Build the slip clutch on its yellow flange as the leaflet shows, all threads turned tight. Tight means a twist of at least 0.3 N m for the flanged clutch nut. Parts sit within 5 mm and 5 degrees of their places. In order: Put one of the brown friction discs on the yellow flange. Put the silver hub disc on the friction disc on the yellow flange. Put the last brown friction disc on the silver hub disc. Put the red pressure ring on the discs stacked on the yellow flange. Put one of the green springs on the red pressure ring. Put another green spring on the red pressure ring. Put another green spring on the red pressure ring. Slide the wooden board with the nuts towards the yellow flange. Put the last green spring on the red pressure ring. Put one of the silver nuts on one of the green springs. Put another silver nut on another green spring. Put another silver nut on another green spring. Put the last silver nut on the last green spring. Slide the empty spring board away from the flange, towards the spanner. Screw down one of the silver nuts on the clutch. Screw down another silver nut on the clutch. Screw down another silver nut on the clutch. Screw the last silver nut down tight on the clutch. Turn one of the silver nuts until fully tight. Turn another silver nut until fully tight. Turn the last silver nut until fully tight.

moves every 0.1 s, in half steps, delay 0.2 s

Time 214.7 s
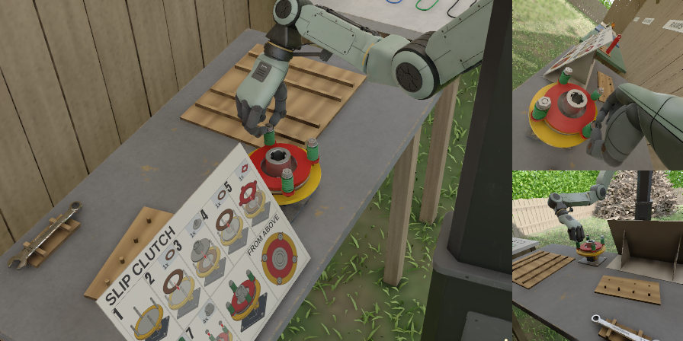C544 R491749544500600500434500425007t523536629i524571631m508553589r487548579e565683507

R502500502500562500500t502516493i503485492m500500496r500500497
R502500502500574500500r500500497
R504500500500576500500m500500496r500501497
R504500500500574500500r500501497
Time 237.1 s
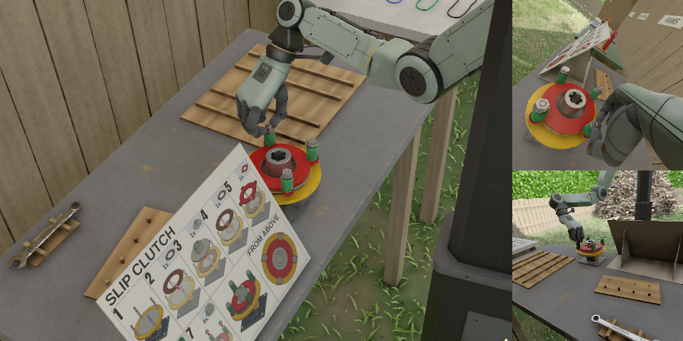C544 R491750544499600500430500428007t523536628i524571631m508553588r487549579e567685506

R504498500500548500500t501515493i503485492m500500496r500500497
R504500500500568500500t502515493m500500496r500500497
R504500500500576500500m500500496r500500497
R504500500500578500500m500500496r500501497
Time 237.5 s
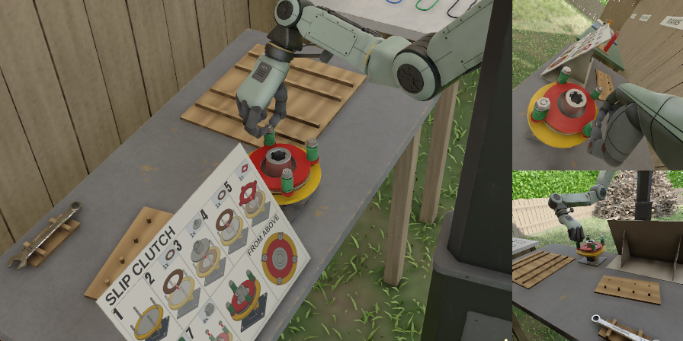C544 R491750545500600499424500435006t522537629i525571631m508553583r487549574e568686505

R504500500502576500500
R504500500502572500500m500500497r500501497
R504500498500568502500
R502500498500562502500
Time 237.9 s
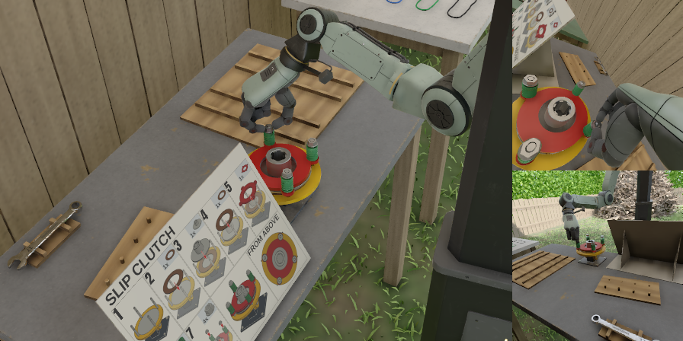C544 R492750545501600499401500486006t522537629i524571631m508553578r487549571e579696491

R502500498502560500500m500501499r499501498
R502500498502560500500
R502500498502560500500
R502500498500560500500
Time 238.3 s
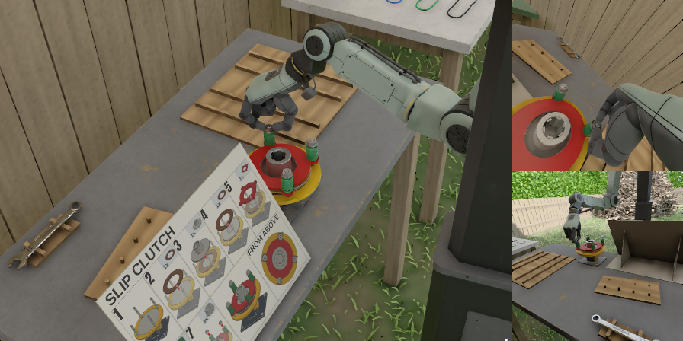C544 R493750545500600499406500534006t522537629i524571631m508553576r487550568e585700482

R502500498500560500500
R502500498502558500500
R500500496502560500500
R500500496502560500500
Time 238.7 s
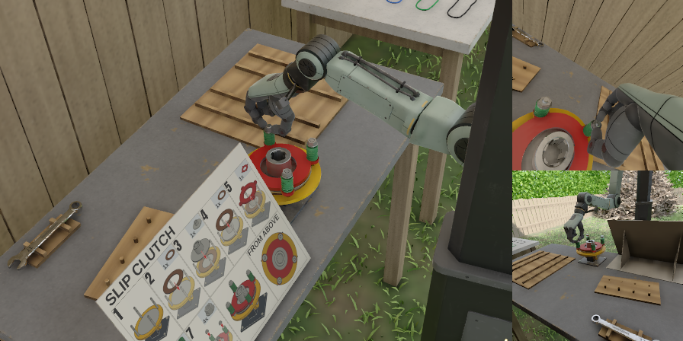C544 R493750545500600499430501571006t522537629i524571631m508554576r486551567e586702476

R500500498500560500500
R500500498500564500500
R500500496502568500500
R500500496502570498500
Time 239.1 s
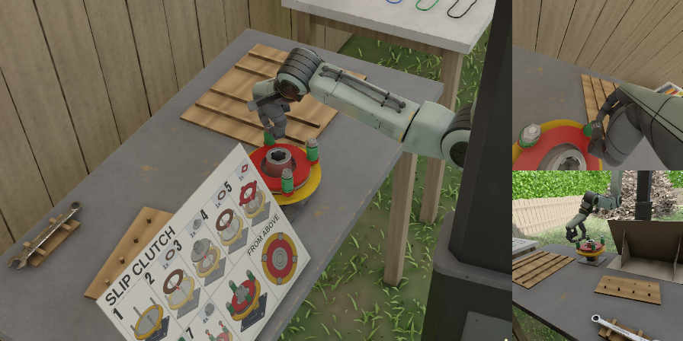C544 R494750545499600499468500595007t521537629i524571631m508554576r486551567e582701475

R498500496500572498500
R498500496500578500500
R498500496500580500500t503514493r500501500
R498500498500572498500t502507497i501493496
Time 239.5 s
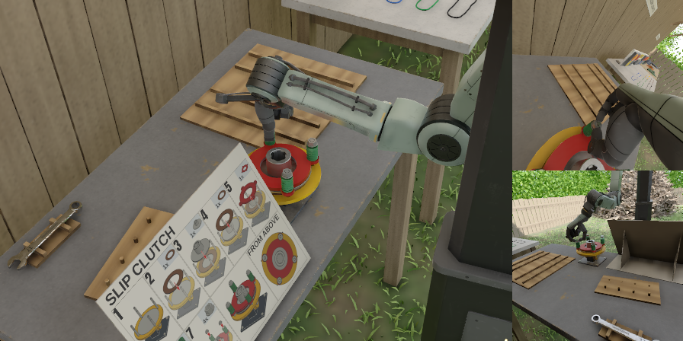C544 R494750544500600500520500598007t521537629i524571631m508554576r486551567e570697478

R498500498500558498500t501500500i500500501r500499500
R498500498500538498500t501499500i500501500r500499500
Ri500501500
R500500500t500499500i499502500
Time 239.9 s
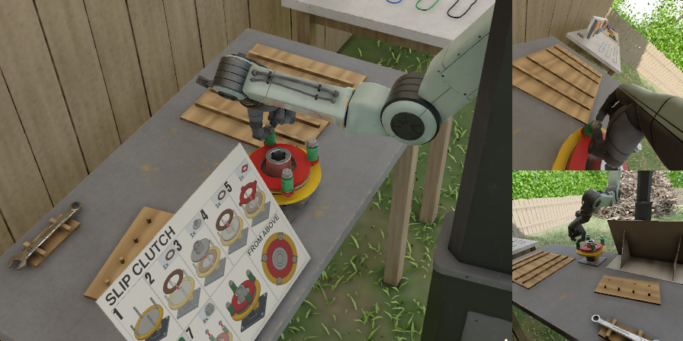C544 R494750544499600501566500575007t521537629i524571631m508554576r486551567e556688483

R500500500500502500500t500498500i499502500
Rt500495500i499506500m500500501r500500501
Rm500499506r500499506
Rt501499500m500500507r501497508
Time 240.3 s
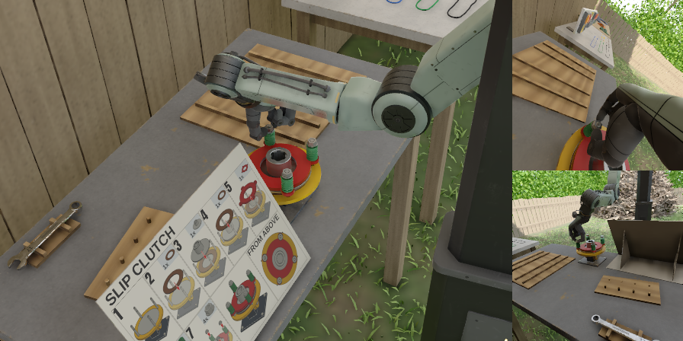C544 R494750544500600500571500570009t521535629i524573631m508554576r486551567e553686484

R500500500500492500500t501502499i500501499m500500507r501497508
R500500500500478500500m499500507r500499506
R500500502500454500500t500502500m499499506r500501504
R502500502500432500500m500499505r500501503
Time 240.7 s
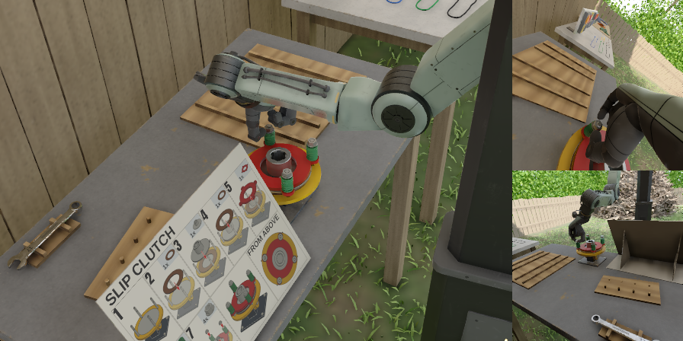C544 R494750544500600500570500572015t522532629i523578631m508554583r487548575e554687484

R502498502500422502500m500500502
R502498502500422502500m500500501
R500500504500424502500
R498502504500428502500
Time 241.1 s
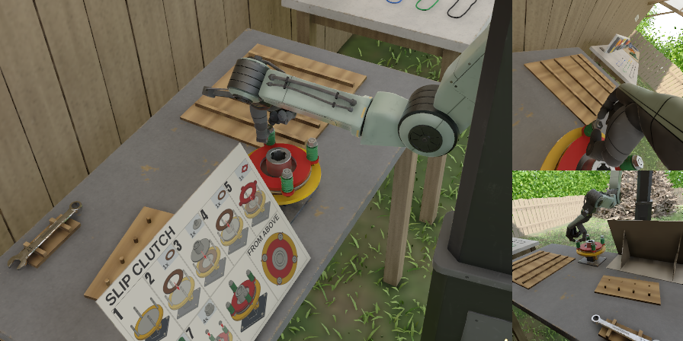C544 R494750544500600500531500595012t522534629i523578630m508552589r487548579e567695479

R498500502502432502500
R500500502502436502500
R500500502500438502500
R498498502498440502500
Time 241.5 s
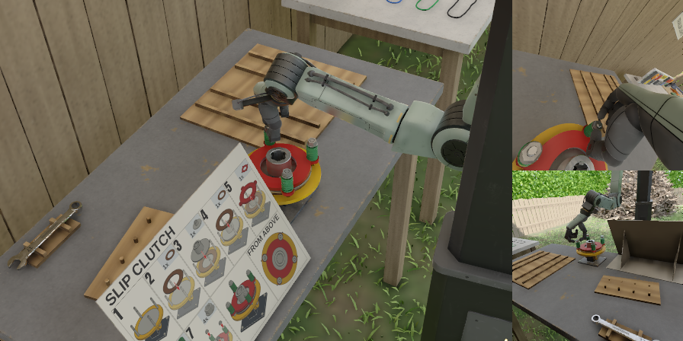C544 R493750545500600500476500597012t522534629i523578630m508552589r487548579e580700475

R498500502500444502500
R498500502500444502500
R498500500498444500500t500502500i500498500
R498500500498444500500t500504500i500495500
